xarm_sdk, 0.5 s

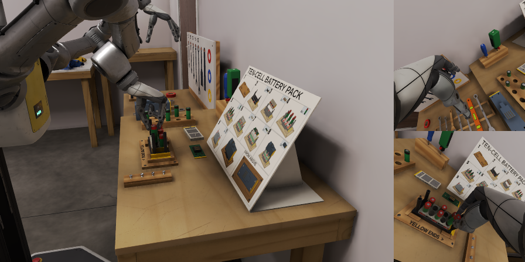R 469 -119 115, 0 1 -100, 100 0 0, 4, tips 16 36 134, 17 64 136, 7 49 68, -11 46 60. L 559 368 326, 0 0 -100, -100 0 0, 104, tips 9 10 133, 25 -112 135, 6 -113 135, -11 -113 131. Base. Camera 419 -1038 448, 18 91 -36, 98 -21 -2
right.set_servo_cartesian([469.1, -119.3, 115.4, 180.0, -0.3, 90.2])
right.set_gripper_position(35)
right.move_thumb(16.2, 36.0, 134.0)
right.move_index(17.2, 64.3, 135.5)
right.move_middle(7.4, 48.6, 67.8)
right.move_ring(-11.1, 46.4, 59.9)
left.set_servo_cartesian([559.5, 368.3, 325.7, 179.9, -0.1, -89.9])
left.set_gripper_position(850)
left.move_thumb(8.8, 9.9, 133.1)
left.move_index(24.9, -112.5, 134.8)
left.move_middle(6.5, -112.6, 135.3)
left.move_ring(-11.4, -113.3, 131.3)
base.move(0.0, 0.0, 0.0)

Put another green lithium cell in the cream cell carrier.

right.set_servo_cartesian([470.2, -120.6, 103.9, 178.9, 0.7, 90.0])
right.set_gripper_position(0)
right.move_thumb(18.1, 52.9, 129.0)
right.move_index(19.9, 47.0, 129.3)
right.move_middle(7.4, 48.6, 67.7)
right.move_ring(-11.1, 46.3, 60.3)
left.set_servo_cartesian([559.8, 368.4, 325.6, 179.9, -0.1, -90.0])
base.move(-0.2, 0.0, 0.0)
